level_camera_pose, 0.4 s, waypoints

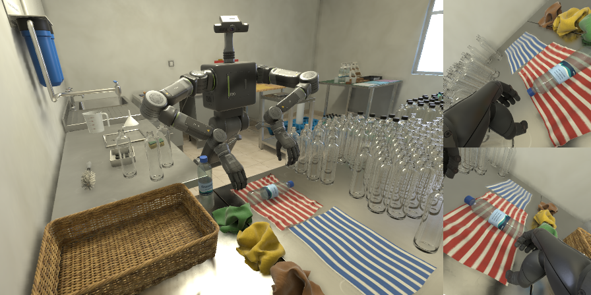R 54 548 916, 13 99 4, 49 -3 -87, 54, tips 15 13 124, 21 82 125, 4 81 125, -12 82 122, -28 84 109. L 276 489 1002, 3 100 3, -52 -1 86, 46, tips 15 -17 124, 21 -77 125, 4 -77 125, -13 -77 122, -28 -79 109. Base. Camera 604, -2 38 93, 100 4 0
R513637479513599504549497413054t500500500i500500500m500500500r500500500l500500500 L569622501503600503448499586046t500500500i500500500m500500500r500500500l500500500 B500500500

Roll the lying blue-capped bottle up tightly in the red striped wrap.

Rm500501500 L558636505501600499450502586046r500501500
